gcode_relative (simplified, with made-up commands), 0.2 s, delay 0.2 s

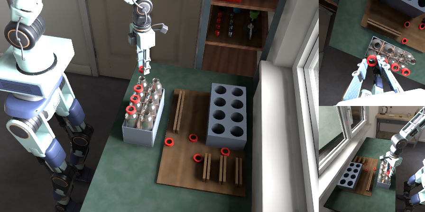R 410 132 246, 0 0 -100, 64 -77 0, 35. Base. Camera 669 -811 1101, -13 65 -75, 98 21 1

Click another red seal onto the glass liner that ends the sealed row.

G91 G1 X-3.5 Y-1.3 Z-12.5 A0.0 B0.0 C0.0 S25.4
